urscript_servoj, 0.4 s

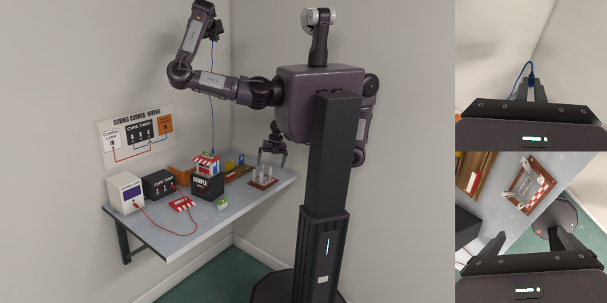R joints -8 1 -51 114 -7 -101 69, 268 84 151, 2 13 -99, -21 -97 -14, 110. L joints 126 72 -69 103 -78 11 125, 527 293 736, 82 -38 -44, -28 -92 26, 12. Torso joints 864. Base. Camera -1025 612 828, 89 -21 -40, -24 -97 -1
servoj([-0.1344, 0.0247, -0.8938, 1.9924, -0.1180, -1.7683, 1.2084]) # right
rq_move(0) # right
servoj([2.2059, 1.2607, -1.2050, 1.7890, -1.3537, 0.1966, 2.1743]) # left
rq_move(228) # left
set_torso([0.864])
set_base([0.000, 0.000, 0.0000])

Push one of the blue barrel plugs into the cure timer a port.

rq_move(255) # left
set_base([0.000, 0.000, -0.0004])
